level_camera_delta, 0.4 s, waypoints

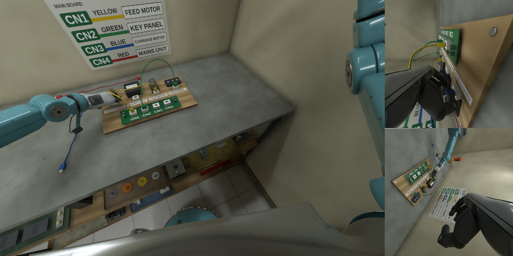R 133 78 503, -11 71 70, -99 0 -15, 16, tips 17 25 107, 17 68 108, 7 44 74. L -360 417 431, -23 67 70, -91 9 -39, 3, tips 16 -34 106, 19 -58 109, 7 -45 63. Base. Camera 1250, 0 83 56, 100 0 0

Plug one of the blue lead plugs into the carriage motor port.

R500500500500500500499t500500500i500500500m500500499 L500499499500500501507t500505501i499496500m500500500 B500500500
